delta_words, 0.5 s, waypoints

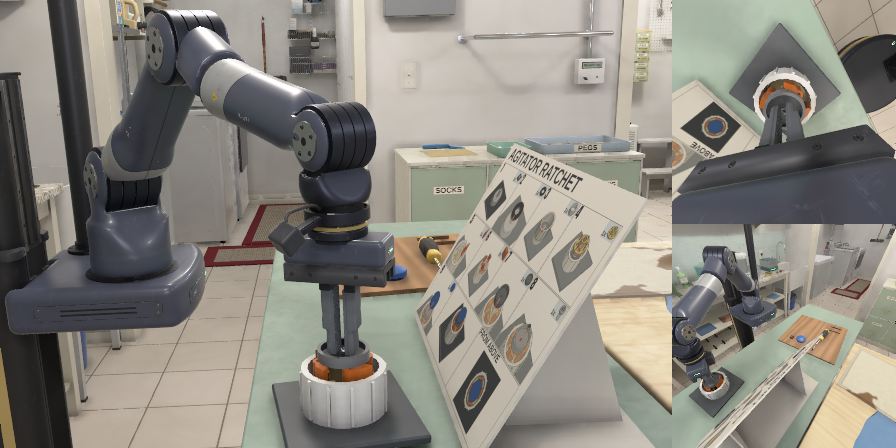R -1 298 693, 1 100 0, -95 1 32, 9. Base. Camera 1269, -1 23 97, 100 3 0

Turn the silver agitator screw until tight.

R left 1 down 1 away 1 tipaway 1 cw 63 close 9 B500500500
